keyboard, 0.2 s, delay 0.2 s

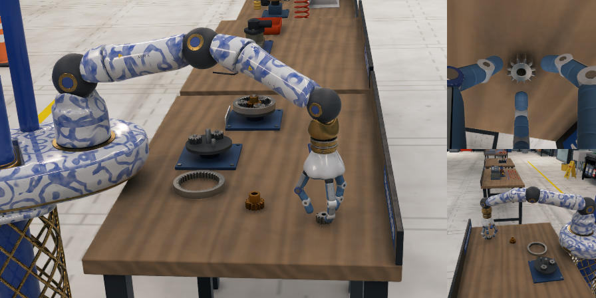R 185 790 1514, 0 100 0, 94 0 -35, 51, tips 0 -33 147, 29 17 147, -30 17 147. Base. Camera 821, -2 38 92, 100 6 0

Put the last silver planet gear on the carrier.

> f1 x16 thumb 0 4 0 index -3 -2 0 middle 2 -1 0
